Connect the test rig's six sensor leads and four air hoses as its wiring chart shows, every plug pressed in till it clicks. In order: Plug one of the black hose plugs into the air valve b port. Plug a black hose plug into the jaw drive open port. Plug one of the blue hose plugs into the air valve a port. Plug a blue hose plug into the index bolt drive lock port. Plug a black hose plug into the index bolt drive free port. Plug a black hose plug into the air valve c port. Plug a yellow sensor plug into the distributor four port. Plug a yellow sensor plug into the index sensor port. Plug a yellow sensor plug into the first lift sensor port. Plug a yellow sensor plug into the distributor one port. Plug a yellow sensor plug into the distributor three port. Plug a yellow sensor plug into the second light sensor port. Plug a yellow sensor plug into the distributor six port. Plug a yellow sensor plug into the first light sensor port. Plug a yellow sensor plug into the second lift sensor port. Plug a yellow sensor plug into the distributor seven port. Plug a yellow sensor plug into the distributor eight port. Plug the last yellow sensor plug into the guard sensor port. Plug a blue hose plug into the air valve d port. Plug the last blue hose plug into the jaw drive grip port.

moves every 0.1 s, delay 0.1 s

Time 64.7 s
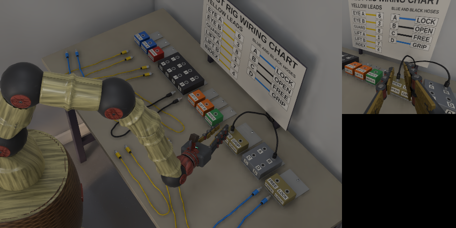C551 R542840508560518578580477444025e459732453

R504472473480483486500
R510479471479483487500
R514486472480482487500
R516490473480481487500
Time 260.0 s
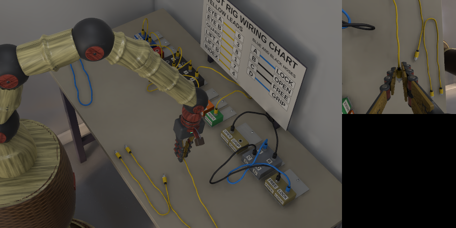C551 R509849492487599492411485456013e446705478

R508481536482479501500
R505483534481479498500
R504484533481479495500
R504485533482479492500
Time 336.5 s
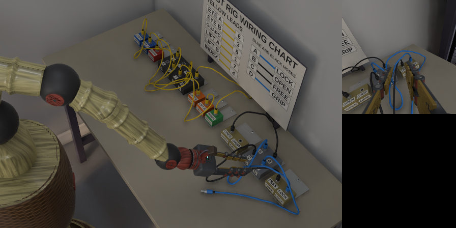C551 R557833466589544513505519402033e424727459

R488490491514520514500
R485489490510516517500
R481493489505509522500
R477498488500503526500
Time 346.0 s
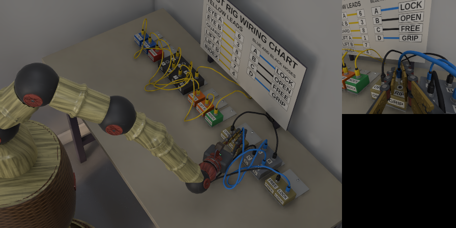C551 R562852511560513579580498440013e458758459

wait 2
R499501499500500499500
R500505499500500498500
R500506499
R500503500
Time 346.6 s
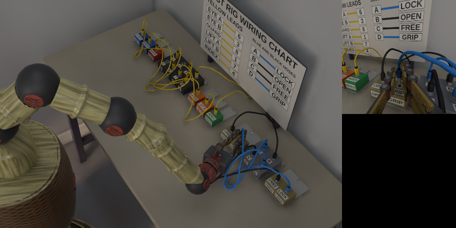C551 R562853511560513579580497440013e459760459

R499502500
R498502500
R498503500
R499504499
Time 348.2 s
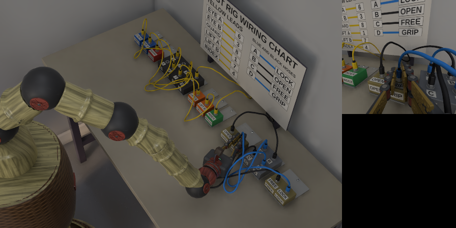C551 R562858511560512579580497440013e460764459

R498497499500500500512
hold
hold
hold
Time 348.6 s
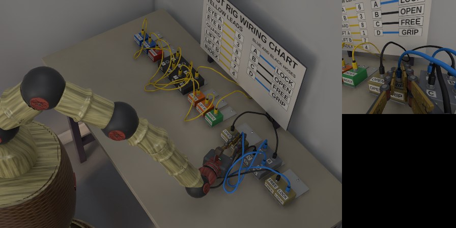C551 R562858511560512579580497440015e459764459

hold
R500498500
R499498499
R493496491
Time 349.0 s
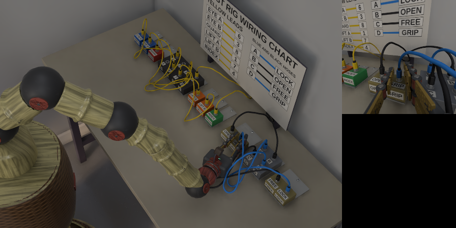C551 R562858511560512579580497440025e459764458

R486493482
R478487472
R474482466498501501500
R474473465496501504500
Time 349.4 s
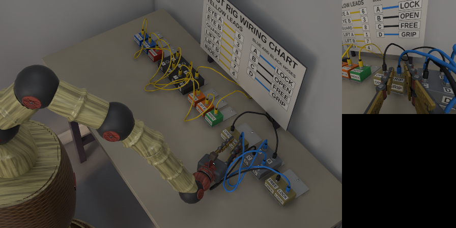C551 R555855502561513579579497439025e457760454

R475464469493502507540
R475461476491503509540
R474461483489503510540
R470467493488504511540
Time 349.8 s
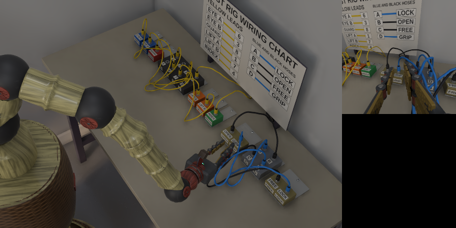C551 R544841490562527574577499436025e446738449

R464472504488504511540
R457479515488504512540
R454484522488504512540
R452488527490503510540
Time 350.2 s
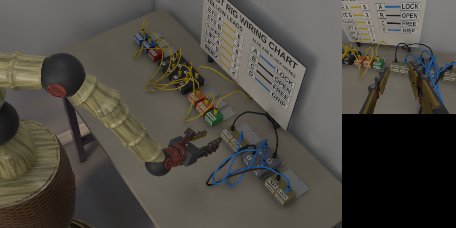C551 R529831493561549563572499431052e429713455

R453492527493502507540
R457494525496501505540
R464495521498500503540
R471496516500499501540
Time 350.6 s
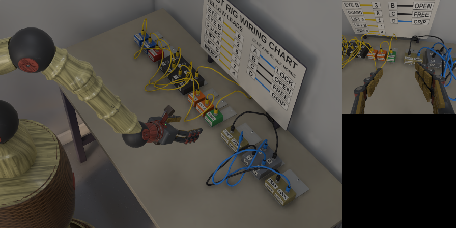C551 R510828504558560555569499428088e413701463

R479498511500499500540
R487498506
R494498503
hold
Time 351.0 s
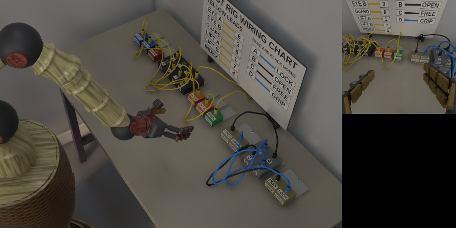C551 R503827508558560555570499428123e405699465

hold
hold
hold
hold
R499498498
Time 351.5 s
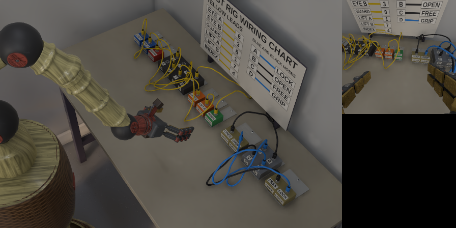C551 R503827508557560555570499428132e405698465

hold
hold
hold
hold
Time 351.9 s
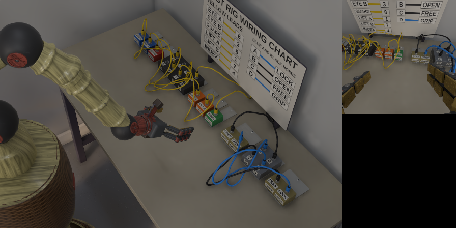C551 R503827508557560555570499429132e405698465

hold
hold
hold
hold
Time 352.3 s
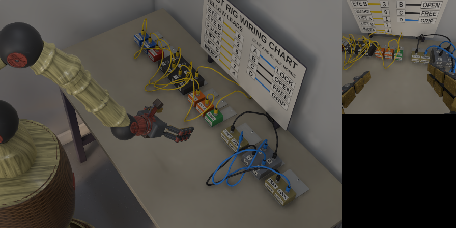C551 R503827508557560555570499429132e405698465

hold
hold
hold
hold
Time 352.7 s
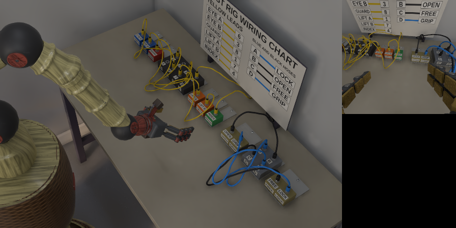C551 R503827508557560555570499429132e405698465

done
